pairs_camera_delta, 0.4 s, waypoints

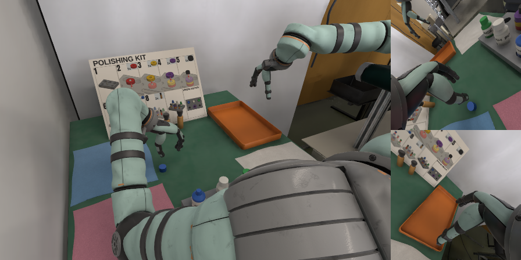R 215 -132 744, 0 82 58, -30 -55 78, 81, tips 13 -10 103, 18 89 104, 3 90 105. L -73 59 657, 2 82 58, -84 33 -44, 38, tips 13 -14 104, 17 -64 105, 4 -65 105. Base. Camera 532, 0 -82 -58

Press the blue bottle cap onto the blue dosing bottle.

R: position x=+0 y=+0 z=+0 rotation rx=+0.0 ry=+0.0 rz=+0.0 | L: position x=-30 y=+22 z=+41 rotation rx=+0.3 ry=-3.5 rz=-1.6 grip=-1 thumb thumb_x=+0 thumb_y=+0 thumb_z=+0 index index_x=+0 index_y=+1 index_z=+0 middle middle_x=+0 middle_y=+0 middle_z=+0
